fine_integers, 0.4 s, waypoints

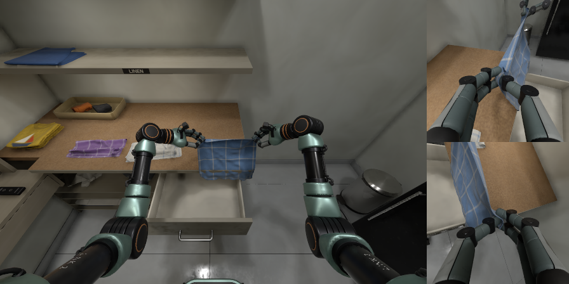R 659 -195 980, 49 49 -72, 87 -27 41, 0, tips 0 -2 145, 12 4 147, -12 2 147. L 658 59 978, 42 -75 -51, -91 -35 -24, 0, tips 0 4 146, 12 -2 147, -12 -1 147. Base. Head 0 45. Camera 136 0 1490, 70 0 -71, 0 -100 0
65907,-19521,98000,-21794,-18575,-11522,0,0,-207,14455,1151,447,14696,-1152,172,14743,65830,5880,97850,19222,-15181,12831,0,0,414,14629,1151,-172,14698,-1152,-138,14667,0,0,0,16,7867

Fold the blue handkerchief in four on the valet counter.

67687,-19509,97076,-21968,-18663,-11717,0,0,2118,12964,1151,-1555,13619,-1151,-1913,13525,67603,5890,96830,19570,-15266,13137,0,0,-2357,12883,1152,1713,13560,-1152,1860,13517,-9,-1,0,16,7884
